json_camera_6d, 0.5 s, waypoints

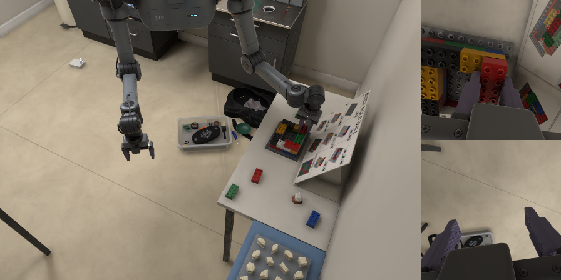R -301 69 1370, 1 62 79, -100 8 -5, 94. L 433 -53 1465, 1 62 79, 87 39 -31, 30. Base. Camera 1193, -1 -62 -79
{"right": {"position": [-0.301, 0.069, 1.370], "rotation": [0.087, 0.783, -0.616, -0.996, 0.075, -0.045], "gripper": 0.094}, "left": {"position": [0.433, -0.053, 1.465], "rotation": [0.497, -0.684, 0.533, 0.867, 0.385, -0.315], "gripper": 0.030}, "base": [0.000, 0.000, 0.000]}

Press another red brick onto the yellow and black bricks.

{"right": {"position": [-0.301, 0.069, 1.369], "rotation": [0.087, 0.783, -0.616, -0.996, 0.075, -0.045], "gripper": 0.094}, "left": {"position": [0.431, -0.047, 1.477], "rotation": [0.498, -0.685, 0.532, 0.867, 0.385, -0.315], "gripper": 0.000}, "base": [0.000, 0.000, 0.000]}
